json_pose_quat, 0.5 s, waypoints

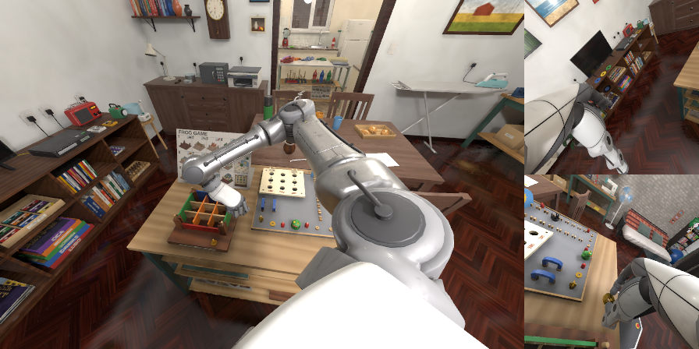R 477 -251 164, 1 -5 -100, -92 -39 1, 7, tips 17 34 122, 19 67 123, 7 47 71, -11 41 66. L 353 420 492, -1 0 -100, -97 -26 1, 104, tips 9 10 133, 25 -112 135, 6 -113 135, -11 -113 131. Base. Head -42 42. Camera 116 -55 719, 55 -50 -67, -67 -74 0
{"right": {"position": [0.477, -0.251, 0.164], "rotation": [0.020, 0.832, -0.554, 0.018], "gripper": 0.007, "thumb": [0.017, 0.034, 0.122], "index": [0.019, 0.067, 0.123], "middle": [0.007, 0.047, 0.071], "ring": [-0.011, 0.041, 0.066]}, "left": {"position": [0.353, 0.420, 0.492], "rotation": [0.002, 0.793, -0.610, -0.002], "gripper": 0.104, "thumb": [0.009, 0.010, 0.133], "index": [0.025, -0.112, 0.135], "middle": [0.006, -0.113, 0.135], "ring": [-0.011, -0.113, 0.131]}, "base": [0.000, 0.000, 0.000], "head": [-0.733, 0.734]}

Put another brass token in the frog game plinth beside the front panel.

{"right": {"position": [0.501, -0.165, 0.134], "rotation": [0.021, 0.821, -0.570, 0.023], "gripper": 0.000, "thumb": [0.017, 0.037, 0.121], "index": [0.019, 0.064, 0.122], "ring": [-0.011, 0.043, 0.066]}, "left": {"rotation": [0.002, 0.791, -0.612, -0.002]}, "base": [0.000, 0.000, 0.001]}
